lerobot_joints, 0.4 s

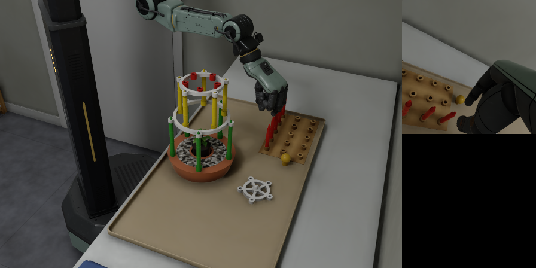R joints 64 21 76 -2 -61 2, 370 -574 164, -1 1 -100, 40 -92 -1, 11, tips 20 34 149, 21 76 150, 8 52 89, -13 48 80. Torso joints 825. Base. Camera -276 -1494 907, 33 72 -60, 91 -41 0
{"j1.pos": 64.3, "j2.pos": 20.7, "j3.pos": 76.2, "j4.pos": -2.0, "j5.pos": -60.6, "j6.pos": 2.2, "grip.pos": 10, "thumb_x.pos": 19.8, "thumb_y.pos": 33.8, "thumb_z.pos": 148.6, "index_x.pos": 20.8, "index_y.pos": 75.8, "index_z.pos": 149.8, "middle_x.pos": 8.2, "middle_y.pos": 52.2, "middle_z.pos": 89.4, "ring_x.pos": -13.3, "ring_y.pos": 48.3, "ring_z.pos": 79.6, "t1.pos": 825.1, "forward.pos": 0.0, "left.pos": 0.0, "turn_left.pos": 0.0}

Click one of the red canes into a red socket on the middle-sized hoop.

{"j1.pos": 65.2, "j2.pos": 22.2, "j3.pos": 68.0, "j4.pos": 1.4, "j5.pos": -53.2, "j6.pos": -2.4, "grip.pos": 3, "thumb_x.pos": 19.6, "thumb_y.pos": 40.7, "thumb_z.pos": 146.6, "index_x.pos": 21.8, "index_y.pos": 68.5, "index_z.pos": 148.0, "middle_x.pos": 8.2, "middle_y.pos": 52.2, "middle_z.pos": 87.4, "ring_x.pos": -13.3, "ring_y.pos": 48.3, "ring_z.pos": 77.6, "t1.pos": 825.1, "forward.pos": 0.0, "left.pos": 0.0, "turn_left.pos": 0.0}
